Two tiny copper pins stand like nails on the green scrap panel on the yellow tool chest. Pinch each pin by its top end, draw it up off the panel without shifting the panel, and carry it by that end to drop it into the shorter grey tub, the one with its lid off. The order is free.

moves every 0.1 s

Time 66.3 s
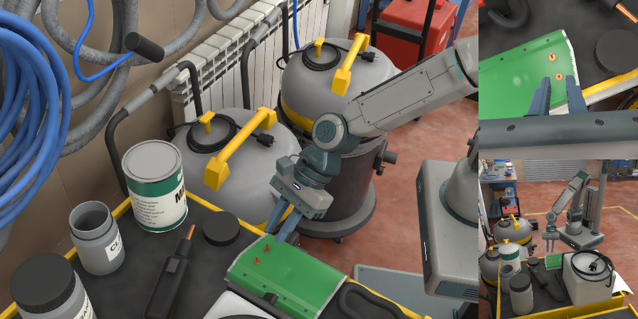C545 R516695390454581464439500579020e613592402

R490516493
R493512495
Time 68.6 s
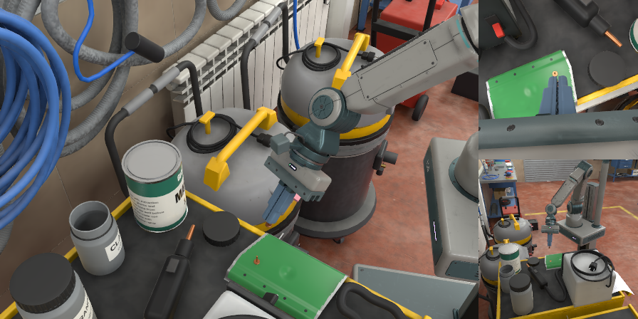C545 R514677389453581464439500579001e609577397

R500479500e500478499
R500482500e498480498
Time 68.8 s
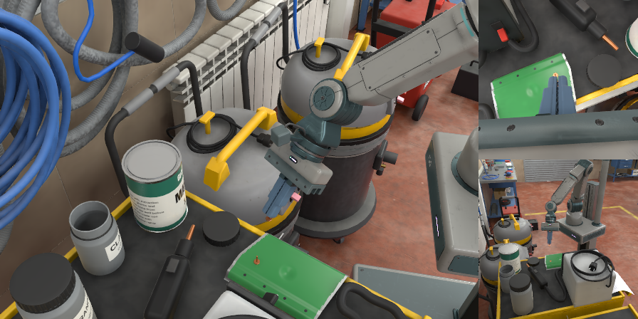C545 R514673389453581464439500579001e609572397

R500489500e497485497
hold
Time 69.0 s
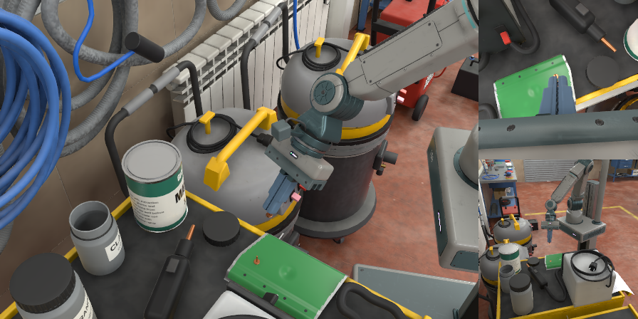C545 R514671389453581464439500579001e608569397

hold
hold
